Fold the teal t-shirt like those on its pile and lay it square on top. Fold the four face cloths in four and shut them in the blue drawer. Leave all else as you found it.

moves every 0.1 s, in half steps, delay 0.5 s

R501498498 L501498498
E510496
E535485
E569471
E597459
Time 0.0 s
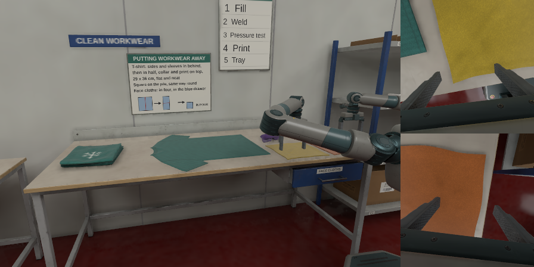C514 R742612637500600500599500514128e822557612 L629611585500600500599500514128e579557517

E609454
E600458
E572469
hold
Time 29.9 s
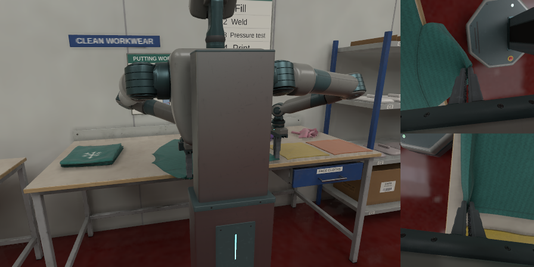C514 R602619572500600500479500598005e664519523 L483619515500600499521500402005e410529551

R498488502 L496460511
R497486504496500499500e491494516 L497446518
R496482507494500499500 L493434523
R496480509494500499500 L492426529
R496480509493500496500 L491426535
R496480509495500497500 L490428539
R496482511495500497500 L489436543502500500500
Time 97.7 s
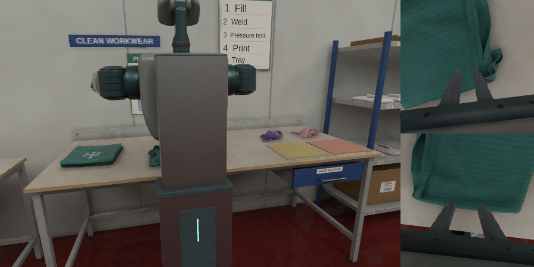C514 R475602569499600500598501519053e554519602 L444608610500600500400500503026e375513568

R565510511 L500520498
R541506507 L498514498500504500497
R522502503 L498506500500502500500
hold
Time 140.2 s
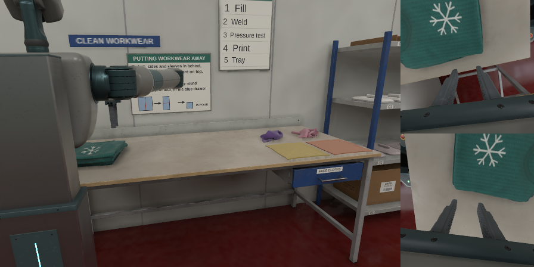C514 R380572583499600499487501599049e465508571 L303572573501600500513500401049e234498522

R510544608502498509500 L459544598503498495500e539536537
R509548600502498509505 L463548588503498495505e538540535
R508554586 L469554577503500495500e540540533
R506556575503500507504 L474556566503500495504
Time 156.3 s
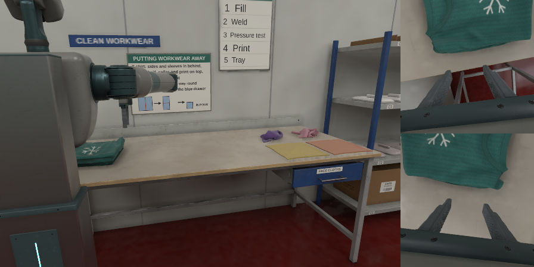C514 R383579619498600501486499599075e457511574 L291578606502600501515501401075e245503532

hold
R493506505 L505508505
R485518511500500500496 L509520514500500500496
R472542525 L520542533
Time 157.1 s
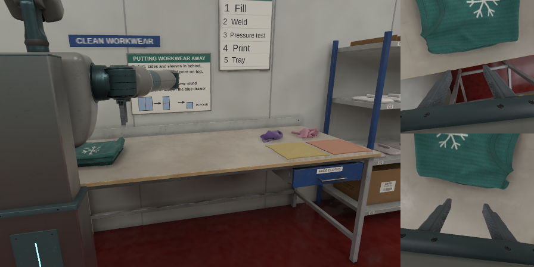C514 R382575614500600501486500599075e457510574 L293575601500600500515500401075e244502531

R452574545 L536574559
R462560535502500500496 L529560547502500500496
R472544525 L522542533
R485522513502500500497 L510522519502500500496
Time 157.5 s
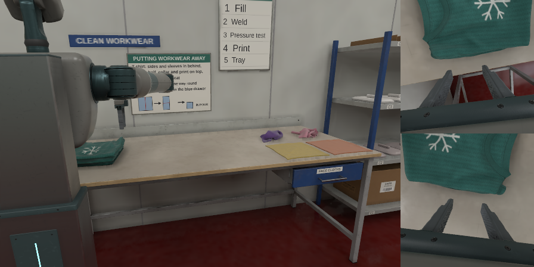C514 R376586621501600500486501599067e446515576 L297586609500600499515499401071e254508539

hold
L502500500502500500497
hold
R500498498
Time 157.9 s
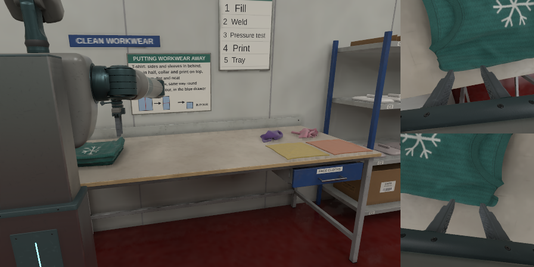C514 R368598628500600499486501599059e435522577 L303598619500600498514498401063e266516544

hold
R500500498 L499500496
R500504498 L499504496
R500508498 L499508496
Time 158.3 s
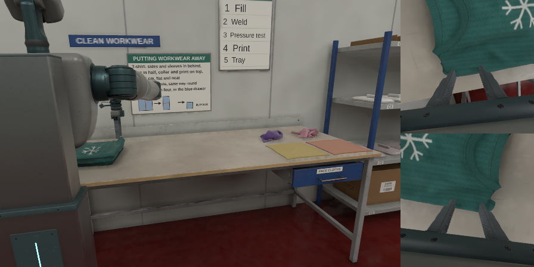C514 R367600630500600500486500599056e434523577 L304600621500600499514499401056e267517545

R500512498 L500512498
R500512498 L500512498
R500512498 L500512498
R501512496 L501512496
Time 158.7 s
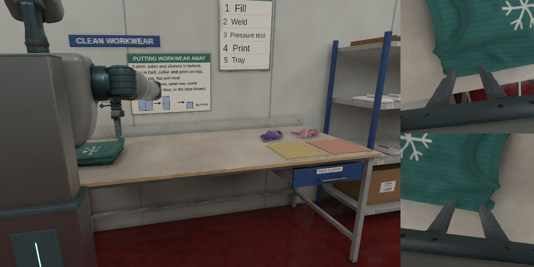C514 R367600630500600500486500599056e434523577 L304600620500600499514499401056e267517545

R501512496 L501512496
R501514496 L501512496
R500514498 L500512498e512506503
R500512498 L500512498
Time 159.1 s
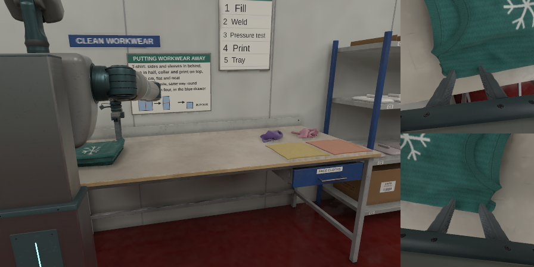C514 R367602630500600500486500599056e433524576 L304603620500600499514499401056e267518545

R500512498500498500500 L500512498
R500512498 L501512496502500500500
R501512496 L501514496
R501512496 L500512498
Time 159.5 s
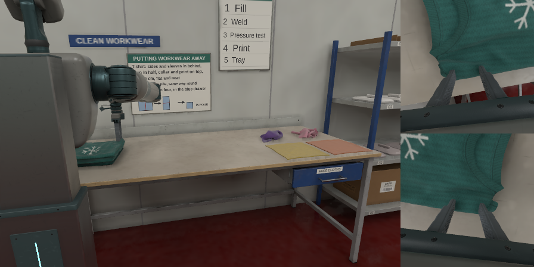C514 R367605630500600500486500599056e433526576 L304605620500600499514499401056e268520545

R501512496 L500512498
R500514498 L500512498
R500514498 L501514496
R498512498 L500512498
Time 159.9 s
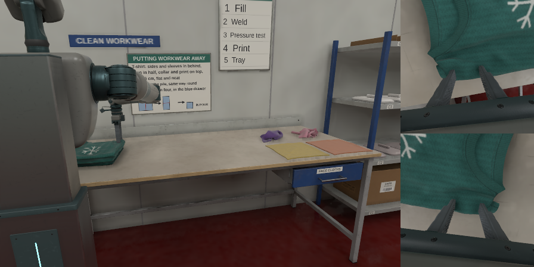C514 R367607630500600500485500599056e433527576 L304607620500600500514500401056e268520545

L500510498
R500504498
hold
hold
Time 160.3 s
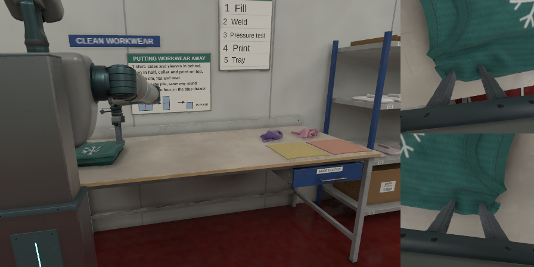C514 R367610630500600500485500599056e432528576 L304609620500600500514500401056e268522545

hold
hold
R500494498e491494502 L501494496
R500480498500500498500e496484501 L501480496
R500462498 L501462496
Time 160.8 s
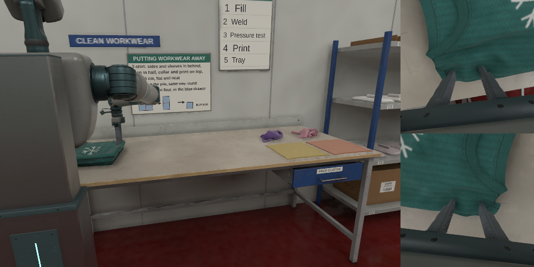C514 R367610630500600500485500599056e432529576 L304610620500600500514500401056e269522545

R501444496 L498444498
R503428497 L499430496
R503422495500500500506 L499424494500498500506
R508424490 L495424487e492456500
R514428483500502500505 L490426481498500500504
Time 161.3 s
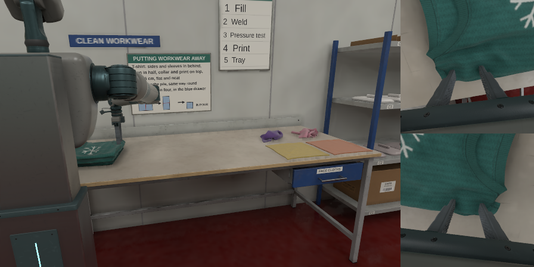C514 R367608630501600500485500599056e432527576 L304608620500600500514500401056e268521545

R526432475 L482430468
R534432466500500500504 L477434456500500500505
R544436456 L471436445500500500500
R550438449500500500504e567468492 L467440436500500500503
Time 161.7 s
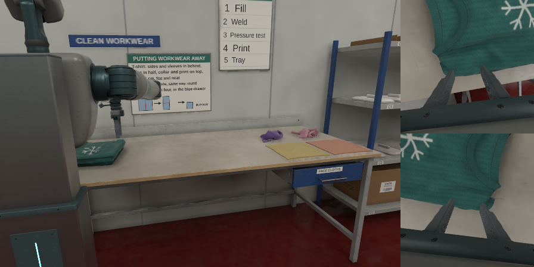C514 R367596629501600500485500599062e434520577 L304596620500600500515500401062e265514544

R552448448e568468490 L465446433
R550456449e562476489 L465456435e447474462
R542468456 L471468445
R532476466 L477476456
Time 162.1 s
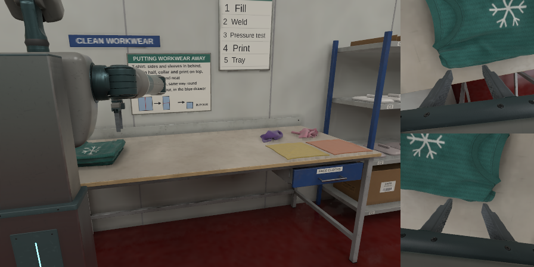C514 R372585625501600501486499599071e443515576 L300585614500600500515500401071e257507540

R521488480 L487486473
R510494490 L495494487498500500503
hold
hold
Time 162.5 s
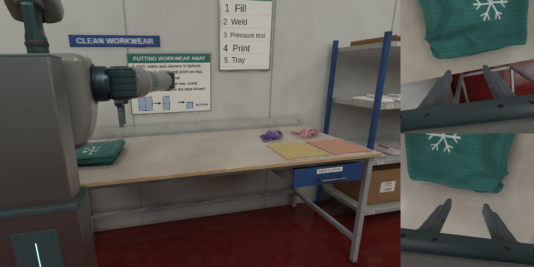C514 R380577616500600501486499599075e455510574 L294577603500600501515501401074e246502533

hold
hold
hold
hold
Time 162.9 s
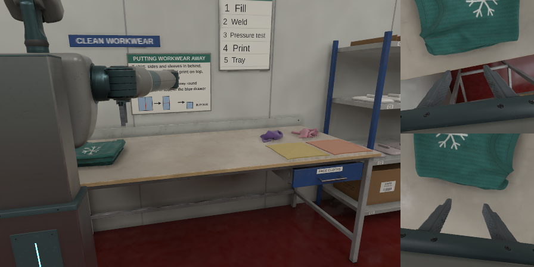C514 R383576614501600501486499599075e458509573 L292576600500600500515500401077e243501531

B500499500
B500496500
B500492500
B500488500
B499484500
B499480500
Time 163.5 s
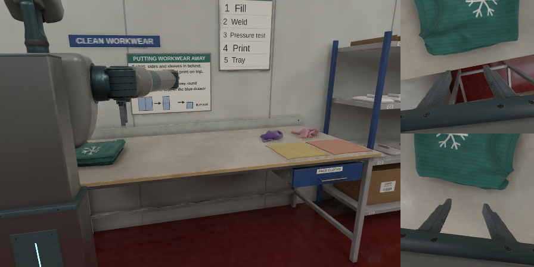C514 R383575614501600500486500599075e458509573 L292576600500600500515500401077e244501531

B499476500
B500472500
B500468500
B499465500
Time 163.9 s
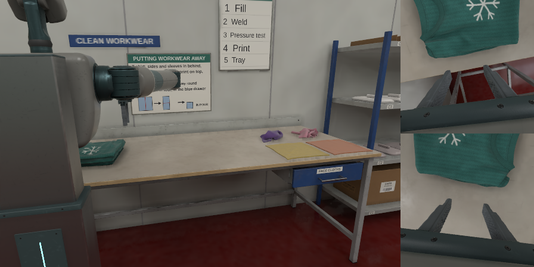C514 R387576615501600500486500599075e463509574 L297576601500600500515500401077e248501531

B499461500
B499457500
B499454500
B498451500
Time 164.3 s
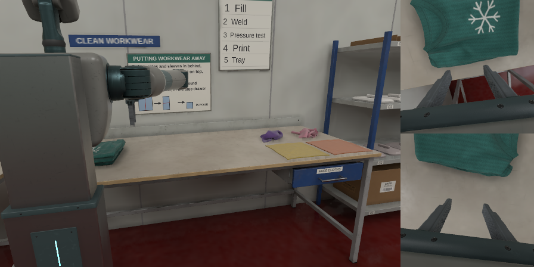C514 R399575617501600501486500599075e474509576 L308576603500600500515500401077e260501534

B499448500
B499444500
B499442500
B498439500
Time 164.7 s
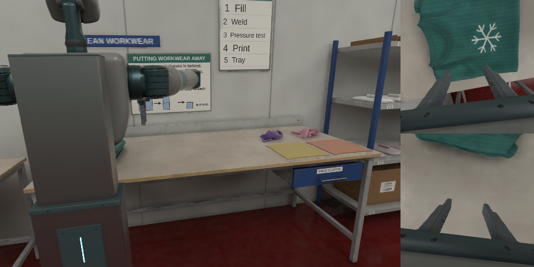C514 R416575620501600500486500599075e492509579 L326576606500600500515500401077e277501536

B498437500
L501496496 B498434500
B499432500
B499430501
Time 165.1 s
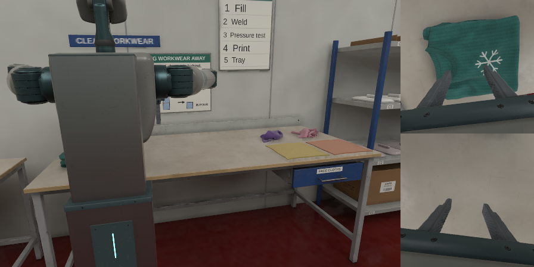C514 R439576624501600500486500599075e515509583 L349576610500600500515500401077e300501540

B498429501
B498427500
B498426500
B498425500
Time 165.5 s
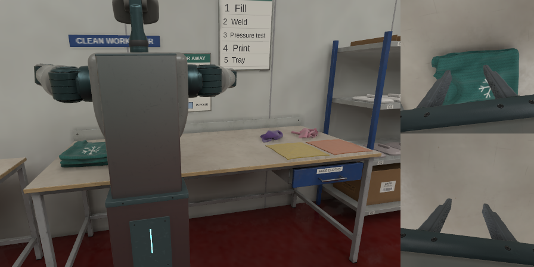C514 R467575628501600500486500599075e542509588 L376576615500600500515500401077e328501545

B498424500
B498423500
B498422500
B498422500
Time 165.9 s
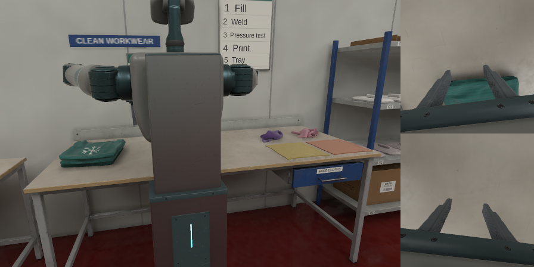C514 R497575634501600500486500599075e573509594 L407575620500600500515500401077e358501550

B498422500
B498423500
L500498498 B498423500
B498424500
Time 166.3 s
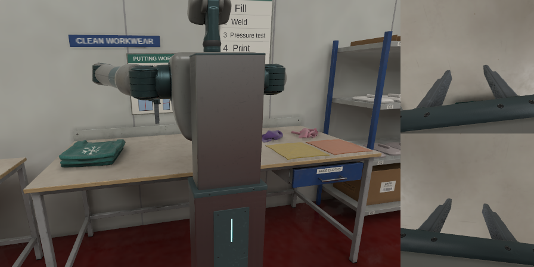C514 R530576639501600500486500599075e605509599 L439576626500600500515500401077e391501556

B498425500
B498426500
B498427500
B499428501
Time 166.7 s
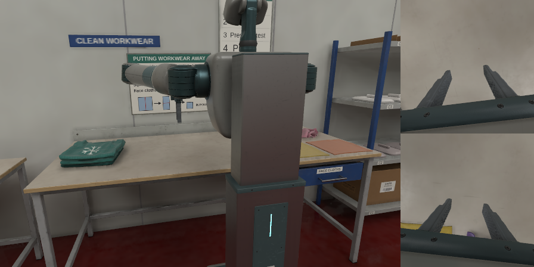C514 R563576645501600500486500599075e638509605 L472575631500600500515500401077e423501561

B499430500
B498432500
B498434500
B498436501
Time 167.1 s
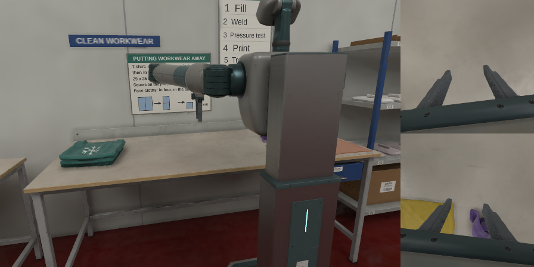C514 R594576651501600500486500599075e669509610 L503576637500600500515500401077e455501567

B499439500
B499442500
B499445500
B498447500
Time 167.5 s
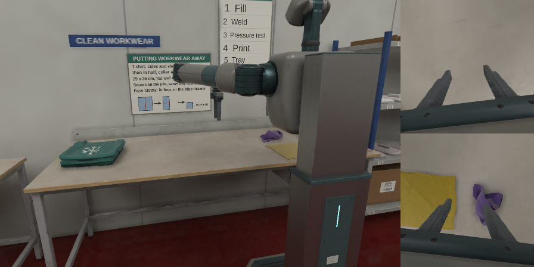C514 R623576656501600500485500599075e698509615 L532576642500600500515500401077e483501572

B499450500
B499454500
B499458500
B499461500
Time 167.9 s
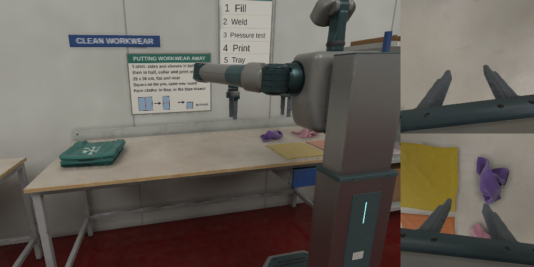C514 R647576660501600500485500599075e722509620 L557576646500600500515500401077e508501576

B499464500
B499468500
B499472500
B499476500
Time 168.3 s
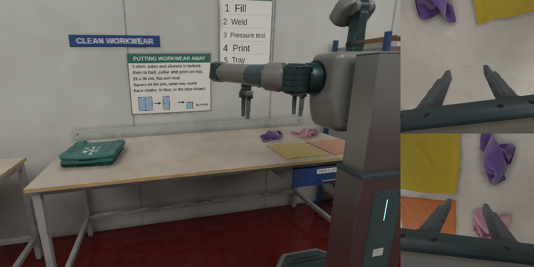C514 R667576664500600500485500599075e742509623 L577575650500600500515500401077e528501580

B500480500
B500484500
B500488500
B499492500
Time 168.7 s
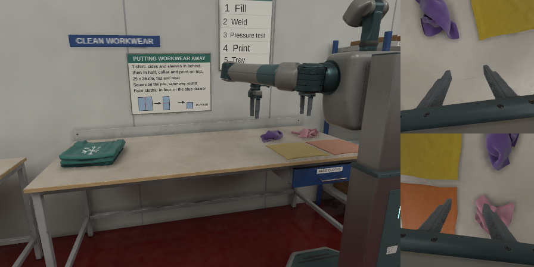C514 R681576666500600500485500599075e756509626 L591575652500600500515500401077e542501582

hold
hold
hold
hold
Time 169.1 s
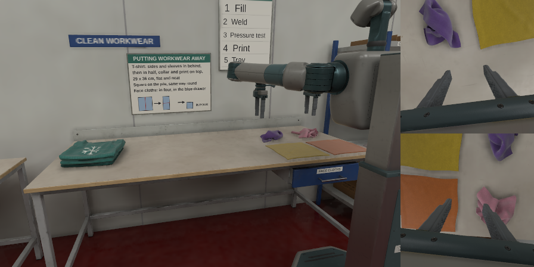C514 R688576667500600500485500599075e763509627 L598576654500600500515500401077e549501583

hold
hold
hold
hold
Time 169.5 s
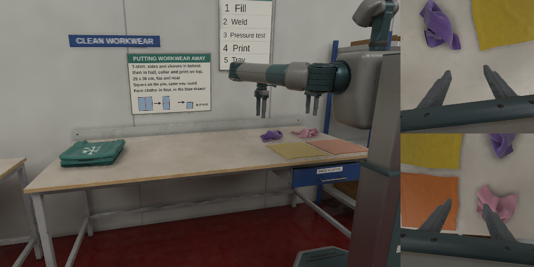C514 R689575667501600500485500599075e764509627 L598575653500600500515500401077e550501583

R494500480 L508500481500500500497
R486504460500500500497 L518504465500500500496
R476512433500498500500 L530510439500498500497
R466516411500498500496 L540518419500498500496
